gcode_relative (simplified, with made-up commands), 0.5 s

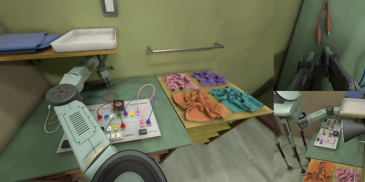R 881 112 23, 4 -10 -99, -93 -36 0, 20. Base. Camera 237 -15 513, 72 -13 -69, -18 -98 0

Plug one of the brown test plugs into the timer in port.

G91 G1 X4.2 Y-11.2 Z-0.6
